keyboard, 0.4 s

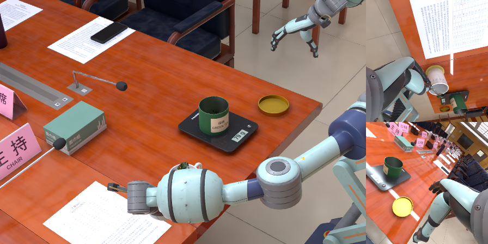R 308 1076 1661, 1 100 0, -92 1 40, 96, tips 15 -21 117, 21 115 119, 4 116 120, -13 115 117. L -92 1137 1122, 31 19 93, -8 -97 23, 0, tips 16 -41 123, 17 -53 125, 7 -45 63, -10 -44 56. Camera 2041, -3 63 78, 100 5 0

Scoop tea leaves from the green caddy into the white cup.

L> a4 r22 w2 k14 e3 j8
